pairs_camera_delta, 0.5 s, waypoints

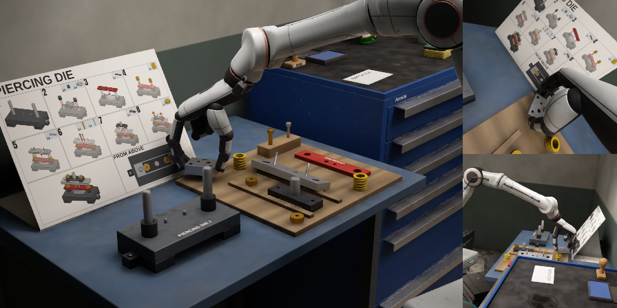R -64 18 1536, 2 93 37, -95 -9 30, 62, tips 21 25 176, 33 108 178, 8 108 178, -15 61 79, -31 59 72. Base. Camera 645, -1 -93 -38

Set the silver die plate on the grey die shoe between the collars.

position x=+0 y=+2 z=+1 rotation rx=+1.1 ry=+22.5 rz=+9.2 grip=-15 thumb thumb_x=+3 thumb_y=+36 thumb_z=-9 index index_x=-2 index_y=-19 index_z=-3 middle middle_x=+0 middle_y=-18 middle_z=-5 ring ring_x=+0 ring_y=+1 ring_z=+0 little little_x=+1 little_y=+0 little_z=+0 | base forward=+0 left=+0 turn_left=+0.0
